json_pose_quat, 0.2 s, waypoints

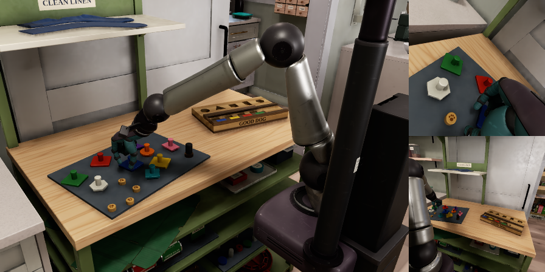R 511 335 71, 5 1 -100, 95 30 5, 17, tips 15 24 124, 15 70 126, 6 43 74, -10 40 66, -22 39 60. Base. Camera -322 758 625, 67 -59 -45, -66 -75 2
{"arm": {"position": [0.511, 0.335, 0.071], "rotation": [0.017, 0.591, 0.806, 0.016], "gripper": 0.017, "thumb": [0.015, 0.024, 0.124], "index": [0.015, 0.070, 0.126], "middle": [0.006, 0.043, 0.074], "ring": [-0.010, 0.040, 0.066], "little": [-0.022, 0.039, 0.060]}, "base": [0.000, 0.000, 0.000]}

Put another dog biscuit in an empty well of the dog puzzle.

{"arm": {"position": [0.502, 0.356, 0.055], "rotation": [0.016, 0.591, 0.806, 0.017], "thumb": [0.016, 0.024, 0.124], "ring": [-0.010, 0.041, 0.065], "little": [-0.021, 0.039, 0.059]}}
